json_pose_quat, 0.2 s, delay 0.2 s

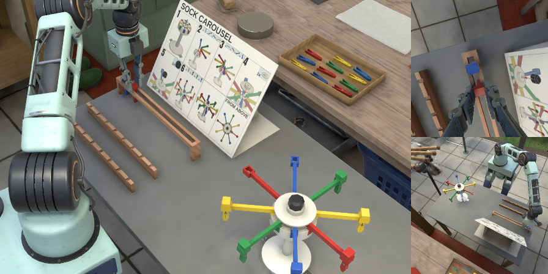R 456 479 85, 0 0 -100, 100 7 0, 20. Base. Camera -121 -688 1152, 41 57 -71, 82 -58 0
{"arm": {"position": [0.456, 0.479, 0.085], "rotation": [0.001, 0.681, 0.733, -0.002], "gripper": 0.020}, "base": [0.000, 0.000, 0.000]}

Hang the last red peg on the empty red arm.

{"arm": {"position": [0.456, 0.480, 0.096], "gripper": 0.000}}
